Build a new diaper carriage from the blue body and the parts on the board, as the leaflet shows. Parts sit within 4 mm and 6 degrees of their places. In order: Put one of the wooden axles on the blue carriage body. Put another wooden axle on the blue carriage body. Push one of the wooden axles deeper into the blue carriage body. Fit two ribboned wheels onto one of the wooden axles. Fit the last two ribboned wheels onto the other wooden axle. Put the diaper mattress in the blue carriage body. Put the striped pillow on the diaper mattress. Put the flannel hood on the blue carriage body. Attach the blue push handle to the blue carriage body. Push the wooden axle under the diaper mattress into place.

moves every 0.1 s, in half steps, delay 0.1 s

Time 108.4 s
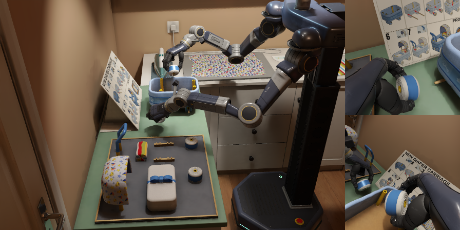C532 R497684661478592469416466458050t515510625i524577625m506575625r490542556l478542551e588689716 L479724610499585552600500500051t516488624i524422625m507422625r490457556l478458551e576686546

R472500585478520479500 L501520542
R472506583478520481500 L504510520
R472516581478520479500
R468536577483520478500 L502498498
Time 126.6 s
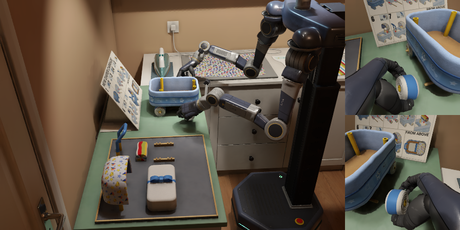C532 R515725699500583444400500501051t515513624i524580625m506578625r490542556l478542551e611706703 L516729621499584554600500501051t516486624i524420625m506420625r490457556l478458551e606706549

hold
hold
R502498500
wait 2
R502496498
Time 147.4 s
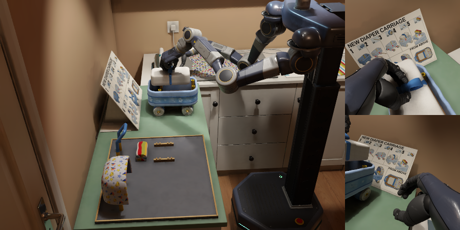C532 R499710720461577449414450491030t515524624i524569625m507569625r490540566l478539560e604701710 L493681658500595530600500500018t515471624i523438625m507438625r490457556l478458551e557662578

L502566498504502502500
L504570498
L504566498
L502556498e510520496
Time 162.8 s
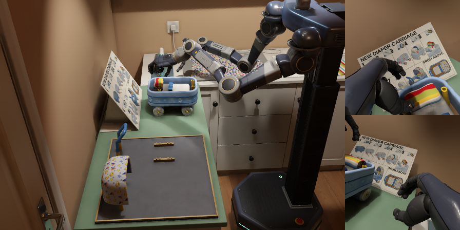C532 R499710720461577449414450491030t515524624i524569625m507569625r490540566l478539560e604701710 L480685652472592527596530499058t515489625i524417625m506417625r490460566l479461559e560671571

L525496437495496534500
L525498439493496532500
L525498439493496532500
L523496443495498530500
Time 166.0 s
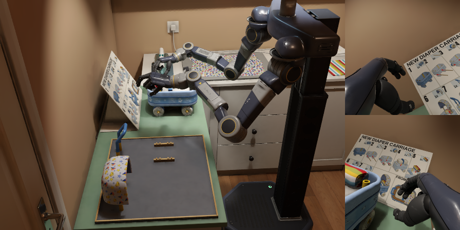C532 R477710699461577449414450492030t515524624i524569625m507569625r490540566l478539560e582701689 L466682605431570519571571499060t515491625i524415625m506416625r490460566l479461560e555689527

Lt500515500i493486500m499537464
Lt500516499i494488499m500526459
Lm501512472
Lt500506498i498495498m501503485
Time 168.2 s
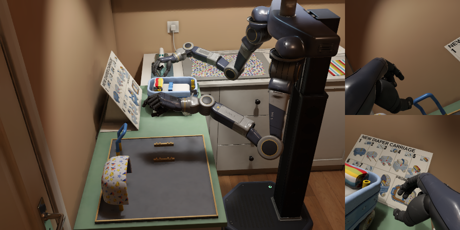C532 R477710698461577449414450492030t515524624i524569625m507569625r490540566l478539560e582701689 L473684557417556503556583504027t515482625i515425625m506456574r490460566l479461560e589701513

L502518400496490510500t500501500i500501500m500501500r500500501l500500499e554516517
L498520402498492510500t500495499i500504499m500500499r499500500e545522533
L494520406498492510500t500499500i500496500m500500502r500500501l500500501e531526551
L494520422498494508500i500497500e515524556
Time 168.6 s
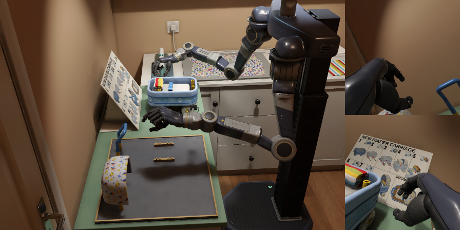C532 R477710698461577449414450492030t515524624i524569625m507569625r490540566l478539560e582701689 L472687535413550496549587505023t515481624i515429625m506457573r490460566l478461559e602704516

L495516440498496506500e503522560
L495514450498496506500e493522566
L495516450498494504500e485520566
L495520442500494504500e481512550
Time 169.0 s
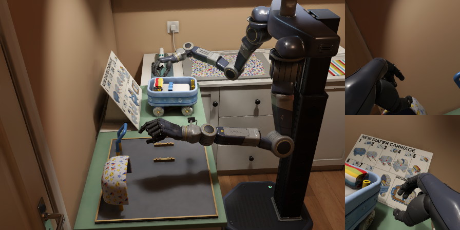C532 R477710698461577449414450492030t515524624i524569625m507569625r490540566l478539560e582701689 L470691521411545492545589506024t515480624i515426625m506457574r490460566l478461560e603710530

L495520436500494506500e479504528
L496518426498494508500
L492522416498492508500
L490522418498492508500
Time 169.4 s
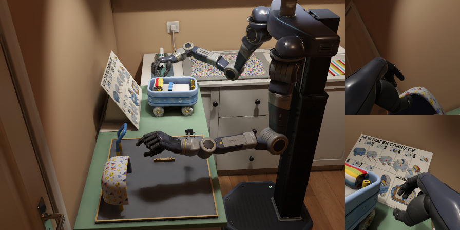C532 R477710698461577449414450492030t515524624i524569625m507569625r490540566l478539560e582701689 L469696509410542489542591506024t515480624i515426625m506457574r490460566l478461560e599711536

L493516436498494508500
L497510458
L500504482
hold
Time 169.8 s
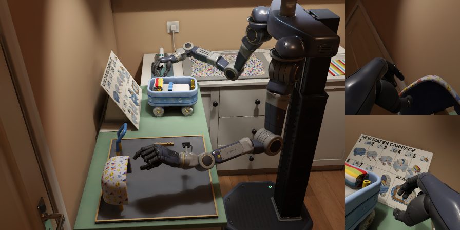C532 R477710698461577449414450492030t515524624i524569625m507569625r490540566l478539560e582701689 L467700494409538485537593507024t515481624i515426625m506457574r490460566l478461560e593710534

hold
L502498500
L500498498
L482500498
L460500495
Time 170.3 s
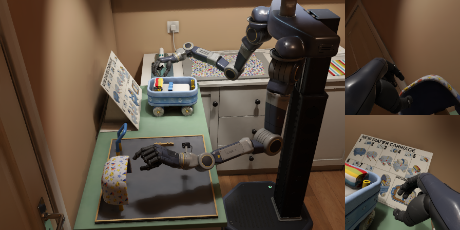C532 R477710698461577449414450492030t515524624i524569625m507569625r490540566l478539560e582701689 L467700494409538485537593507024t515481624i515426625m506457574r490460566l478461560e593710533

L438500493500498500500
L424500492
L430502494498498500500
L446502495
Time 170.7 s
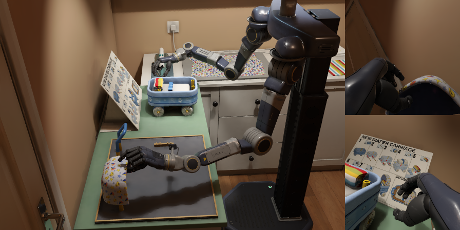C532 R477710698461577449414450492030t515524624i524569625m507569625r490540566l478539560e582701689 L451700493409538484537593507024t515480624i515426625m506457574r490460566l478461560e581706530

L460502497
L470502499
L484500500
hold
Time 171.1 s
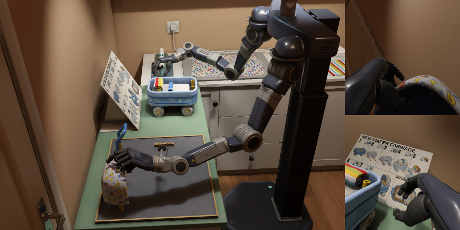C532 R477710698461577449414450492030t515524624i524569625m507569625r490540566l478539560e582701689 L443701492409537483537593506024t515480624i515426625m506457574r490460566l478461560e571701529

hold
Lt500498500i500501500
Lt500495500i500504500
hold
Lt500496500i500504500
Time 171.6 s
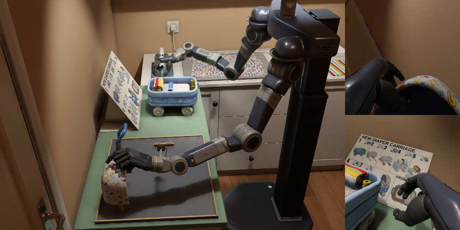C532 R477710698461577449414450492030t515524624i524569625m507569625r490540566l478539560e582701689 L442701492409538483537593506021t515478624i516428625m506457574r490460566l478461560e570700529

Lt500497500i500503500
Lt500497500i500503500
Lt500497500i500503500
Lt499497500i499503500
Lt499497500i499503500
Lt500497500i500504500
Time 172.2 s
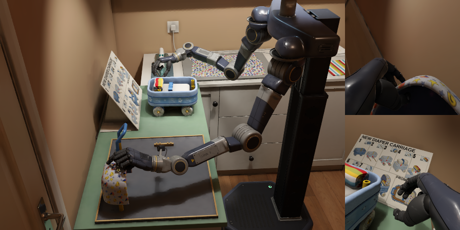C532 R477710698461577449414450492030t515524624i524569625m507569625r490540566l478539560e582701689 L442701492409538483537593506012t515472624i515433625m506457574r490460566l478461560e570700529

Lt500497500i500504500
Lt500497500i500504500
Lt500497500i500504500
Lt500497500i500504500
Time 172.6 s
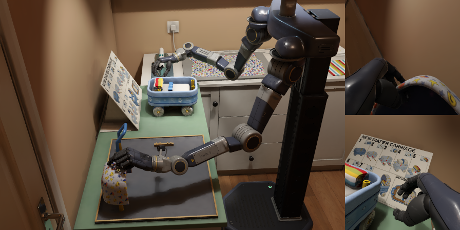C532 R477710698461577449414450492030t515524624i524569625m507569625r490540566l478539560e582701689 L442701492409538483537593506007t515468624i515437625m506457574r490460566l478461560e570700529

Lt500497500i500504500
Lt500497500i501505500
Lt500496500i500499500
Lt500495499i501507498m500500499
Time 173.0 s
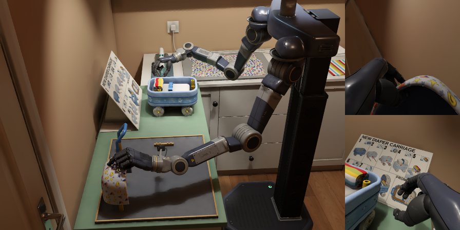C532 R477710698461577449414450492030t515524624i524569625m507569625r490540566l478539560e582701689 L442701492409537483537593506002t515465624i516440626m506457574r490460566l478461560e570700529

Lt501488496i502515494m500500497r500500497l501500498
Lt502482492i504524490
L502500500m500500497r500500497l501499497
Li504523490m500500497r500500497l501500497
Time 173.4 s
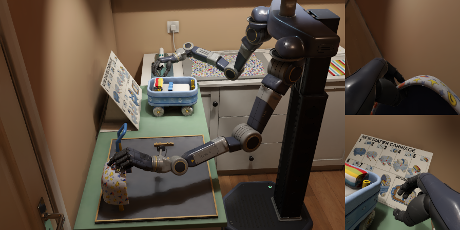C532 R477710698461577449414450492030t515524624i524569625m507569625r490540566l478539560e582701689 L442701492409537483537593506000t516460622i518442625m506456572r490460564l479461558e570700529

Lt500485494m500500497
Lm500500497r500500497l500500498
hold
Lt502484494m500500497r500500497l500500498
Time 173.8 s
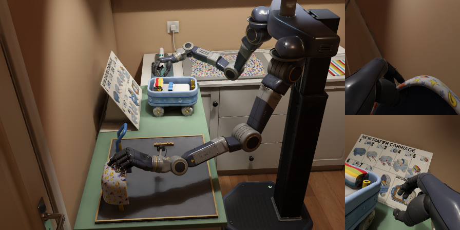C532 R477710698461577449414450492030t515524624i524569625m507569625r490540566l478539560e582701689 L442701492409537483536593506000t515461622i516443625m506456568r490459560l479460555e570700529

L502490500
L502478500m500500497r500499497l500499498
L504456500
L506440500i504521491m500500497l500499498
L518428512500500500500m500499498r499499499l500499499
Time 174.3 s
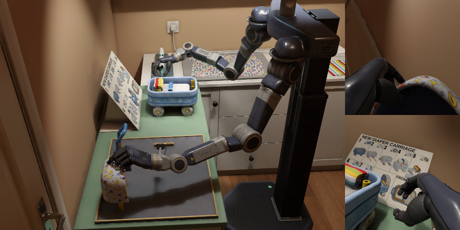C532 R477710698461577449414450492030t515524624i524569625m507569625r490540566l478539560e582701689 L442697492409537483536593506000t515461623i516443625m506456565r490459557l479460552e570700528

L533422529500500502500
L551432545500502504500
L563444559498504504500
L569454568498504504500
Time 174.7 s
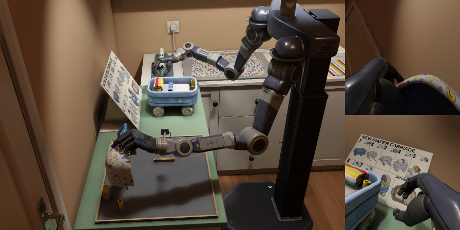C532 R477710698461577449414450492030t515524624i524569625m507569625r490540566l478539560e582701689 L447683496408536483535593506000t516462623i516445625m506455563r490458557l478459551e578703527

L570454570498504506500
L564456573498504506500
L558460579498504506500
L550466587498504506500
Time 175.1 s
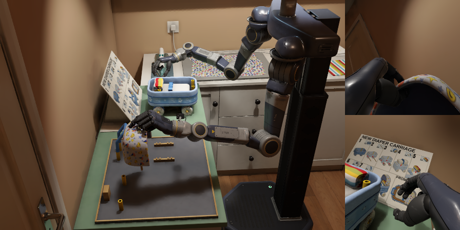C532 R477710698461577449414450492030t515524624i524569625m507569625r490540566l478539560e582701689 L461673512407532485532595504000t516462623i516445625m506455563r490458556l478459551e591708530

L542468591498504504500
L532474595
L522480596498502502500e507508550
L514486600e501504536
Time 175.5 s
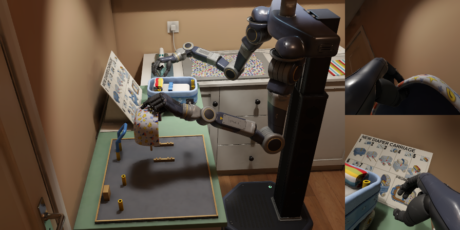C532 R477710698461577449414450492030t515524624i524569625m507569625r490540566l478539560e582701689 L472665534405529487529596501000t516462623i516445625m506455563r490458556l478459551e597711540

L510488602
L506488604
L504488604
L504490604
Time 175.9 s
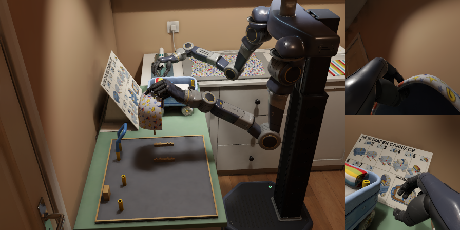C532 R477710699461577449414450492030t515524624i524569625m507569625r490540566l478539560e582701689 L474663554405529488529596501000t516462623i516445625m506455563r490458556l478459551e596712546

L504490604
L506490606
L506490606
L504492604
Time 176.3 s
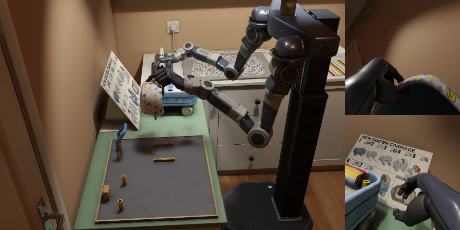C532 R477710699461577449414450492030t515524624i524569625m507569625r490540566l478539560e582701689 L474661581405528487529596501000t516462623i516445625m506455563r490458556l478459551e587710548

L504492604
L504490604
L504490604
L506492600
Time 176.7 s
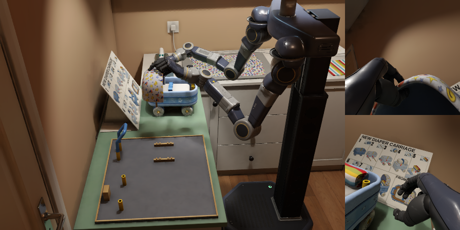C532 R477710699461577449414450492030t515524624i524569625m507569625r490540566l478539560e582701689 L474659602405528487529596501000t516462623i516445625m506455563r490458556l478459551e574706555

L506496596
L504498592
L504500586
L504502584
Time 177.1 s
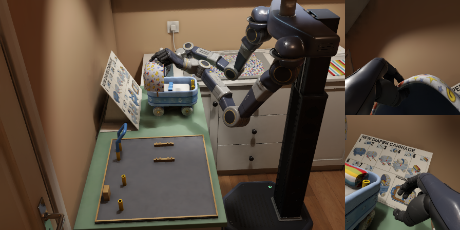C532 R477710699461577449414450492030t515524624i524569625m507569625r490540566l478539560e582701689 L475658625405528487529596500000t516462623i516445625m506455563r490458556l478459551e565698568

L504504584
L506506584
L506506584
L504502572
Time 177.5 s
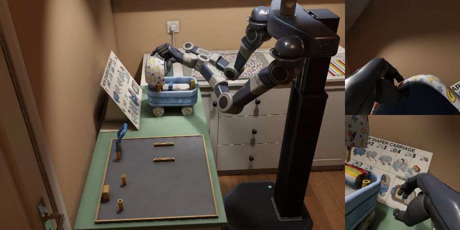C532 R477710699461577449414450492030t515524624i524569625m507569625r490540566l478539560e582701688 L475659644405528487528596501000t516462623i516445625m506455563r490458556l478459551e561689581

L505500554
L503500528
L502500508
hold
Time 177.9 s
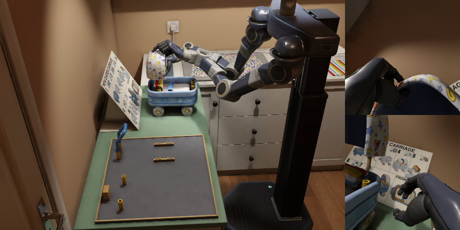C532 R477710699461577449414450492030t515524624i524569625m507569625r490540566l478539560e582701688 L475660659405528487528596500000t516462623i516445625m506455563r490458556l478459551e560681592

hold
hold
L502510494
L500520492498498500500
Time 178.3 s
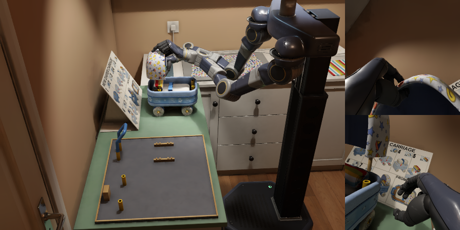C532 R477710698461577449414450492030t515524624i524569625m507569625r490540566l478539560e582701688 L475660659405529488529596500000t516462623i516445625m506455563r490458556l478459551e560681592

L498522494
L502518498
L504510498
hold
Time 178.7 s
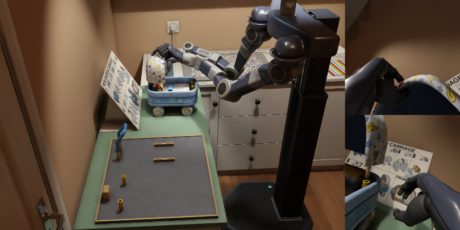C532 R477710699461577449414450492030t515524624i524569625m507569625r490540566l478539560e582701688 L475665659405529486529596500000t516462623i516445625m506455563r490458556l478459551e561682592

hold
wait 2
L502496496
hold
L502498496
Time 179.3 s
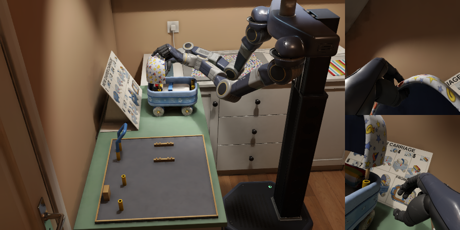C532 R477710699461577449414450492030t515524624i524569625m507569625r490540566l478539560e582701688 L475666659405529486529596500000t516462623i516445625m506455563r490458556l478459551e561682592

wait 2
L500500496
L498504496502498500500
L500508496
L502508498
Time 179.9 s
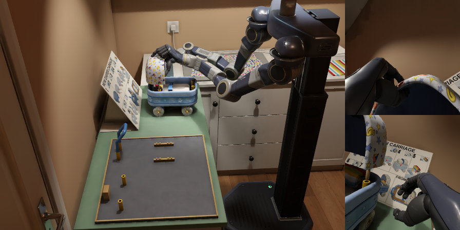C532 R477710699461577449414450492030t515524624i524569625m507569625r490540566l478539560e582701688 L474667658405529486529596501000t516462623i516445625m506455563r490458556l478459551e561681592

L504508498
L504508498
L502508498
hold
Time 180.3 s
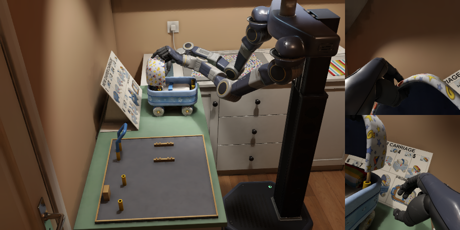C532 R477710698460577449414450492030t515524624i524569625m507569625r490540566l478539560e582701688 L474668658405529486529596501000t516462623i516445625m506455563r490458556l478459551e561681592

hold
L502494498
L502486498
L502482498
L502478498
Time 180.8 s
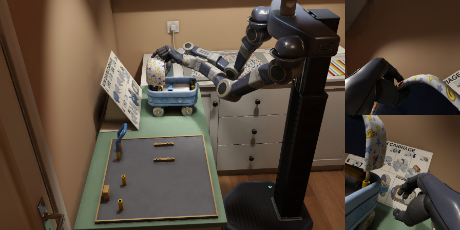C532 R477710699461577449414450492030t515524624i524569625m507569625r490540566l478539560e582701688 L474667658405529486529596501000t516462623i516445625m506455563r490458556l478459551e561681592

hold
hold
L502498496
hold
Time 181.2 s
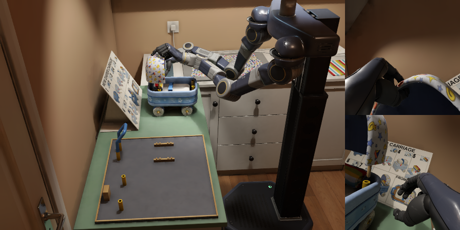C532 R477710699461577449414450492030t515524624i524569625m507569625r490540566l478539560e582701688 L474665659405529486529596501000t516462623i516445625m506455563r490458556l478459551e561681592

hold
hold
L506504500498502500500
L506510502496502500500
hold
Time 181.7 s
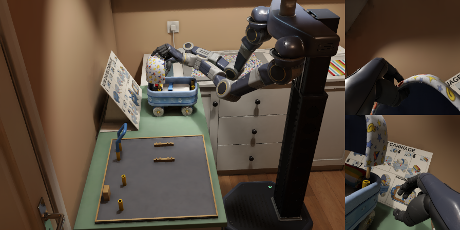C532 R477710699461577449414450492030t515524624i524569625m507569625r490540566l478539560e582701688 L474666659405529486529596499000t516462623i516445625m506455563r490458556l478459551e561681592

hold
hold
L504498498
L504502498
L504506498
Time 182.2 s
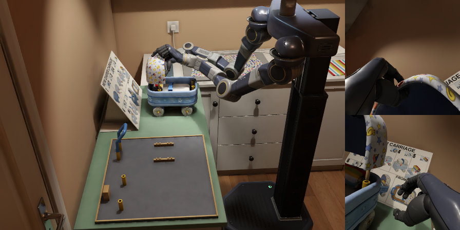C532 R477710699461577449414450492030t515524624i524569625m507569625r490540566l478539560e582701688 L475666659405529486529596499000t516462623i516445625m506455563r490458556l478459551e561681592

L504508498
L502508498
L502508498
hold
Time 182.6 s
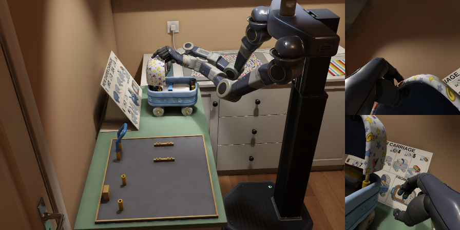C532 R477710699461577449414450492030t515524624i524569625m507569625r490540566l478539560e582701688 L475669659405529486529596499000t516462623i516445625m506455563r490458556l478459551e561682592

hold
hold
hold
hold
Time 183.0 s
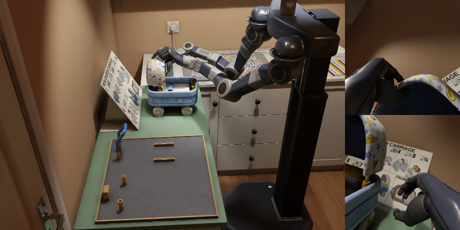C532 R477710699461577449414450492030t515524624i524569625m507569625r490540566l478539560e582701688 L475669659405529486529596499000t516462623i516445625m506455563r490458556l478459551e561682592

hold
hold
hold
hold
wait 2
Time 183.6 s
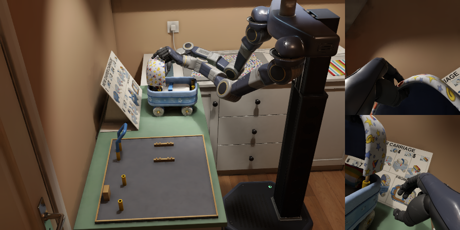C532 R477710699461577449414450492030t515524624i524569625m507569625r490540566l478539560e582701688 L475669659405529486529596499000t516462623i516445625m506455563r490458556l478459551e561682592

hold
hold
hold
hold
Lt500482493r500499499
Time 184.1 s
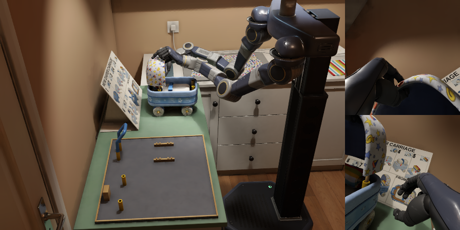C532 R477710699461577449414450492030t515524624i524569625m507569625r490540566l478539560e582701688 L475669659405529486529596499000t516462623i516445625m506455563r490458556l478459551e561682592

hold
hold
L504516496
L504534496
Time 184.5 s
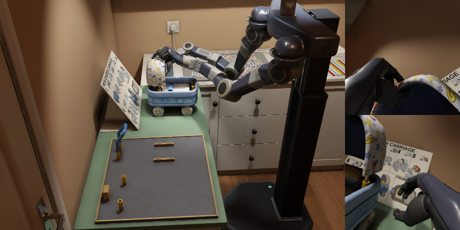C532 R477710699461577449414450492030t515524624i524569625m507569625r490540566l478539560e582701688 L475669659405529486529596499000t516462623i516445625m506455563r490457556l478459551e561682592

L502532498
L502522498t500487495i502514494
L504510498t500495498i501505498
Lt500501500i500499500
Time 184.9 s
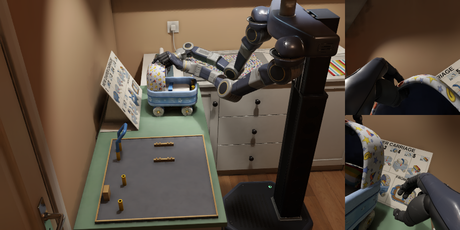C532 R477710699461577449414450492030t515524624i524569625m507569625r490540566l478539560e582701688 L475676659405528486529596499000t516462623i516445625m506455563r490457556l478459551e562682593

Lt500502500i500498500
Lt500503500i500497500
Lt500504500i499496500
Lt500511500i499489500m500500502r500502504l500501502
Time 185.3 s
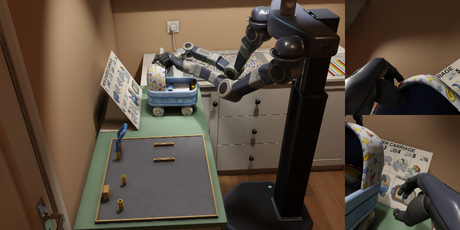C532 R477710699461577449414450492030t515524624i524569625m507569625r490540566l478539560e582701688 L475676659405529486529596499002t516465623i516442625m506455563r490457556l478459551e562682593

L502498496t500510501i499489501m500501507r500501504l501502505
Lm500501505r500502507l500501504
Lm500503505
Li500499500m500501504r500500503l500500502
